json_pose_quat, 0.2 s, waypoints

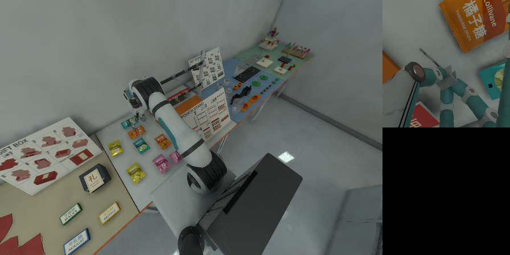R 728 -18 63, 0 0 -100, 100 3 0, 11, tips 0 -13 146, 102 -33 138, 7 12 146, -7 12 146, -102 -33 138. Base. Camera -3 138 863, 42 -39 -82, -68 -73 0
{"arm": {"position": [0.728, -0.018, 0.063], "rotation": [0.001, 0.696, 0.718, -0.002], "gripper": 0.011, "thumb": [0.000, -0.013, 0.146], "index": [0.102, -0.033, 0.138], "middle": [0.007, 0.012, 0.146], "ring": [-0.007, 0.012, 0.146], "little": [-0.102, -0.033, 0.138]}, "base": [0.000, 0.000, 0.000]}

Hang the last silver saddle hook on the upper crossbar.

{"arm": {"position": [0.730, -0.029, 0.119], "rotation": [0.001, 0.690, 0.724, -0.016], "gripper": 0.000, "thumb": [0.000, 0.003, 0.136], "index": [0.096, -0.031, 0.142], "middle": [0.002, -0.001, 0.138], "ring": [-0.001, -0.001, 0.138], "little": [-0.096, -0.031, 0.142]}}
